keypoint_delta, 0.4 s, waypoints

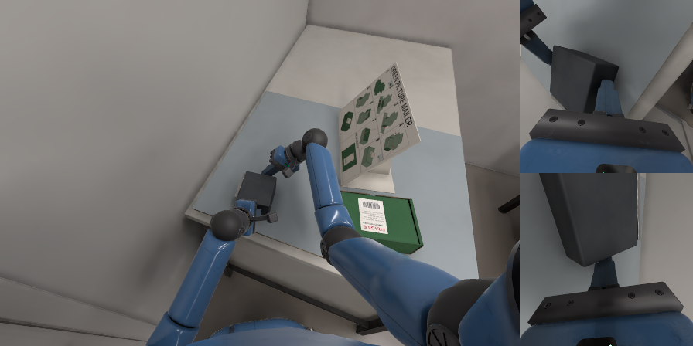R 18 708 523, -65 76 1, -75 -65 16, 0. L -14 716 376, 29 77 57, -8 61 -79, 0. Base. Camera 774, 0 80 60, 100 0 0

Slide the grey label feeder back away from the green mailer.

R479507501499498489499499489 L480504520495499503495493509 B500500500
